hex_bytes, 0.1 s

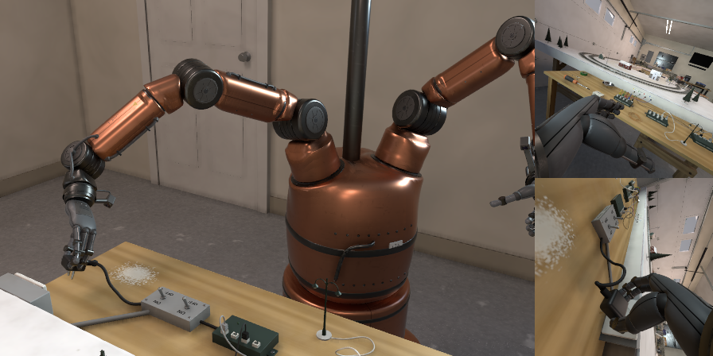R -383 521 900, -33 86 -39, 60 -12 -79, 32, tips 5 19 105, 20 65 104, 3 62 106, -15 122 82. L 481 423 919, -90 35 -26, -27 3 96, 81, tips 13 10 103, 18 -89 104, 3 -89 105, -11 -90 102. Camera 1358, 0 36 93, 100 0 0

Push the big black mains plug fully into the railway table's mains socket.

7DE8168257AC7427A4C86800800800800800800800800800800800800800800800800800800000800800800800800800800800800800800800
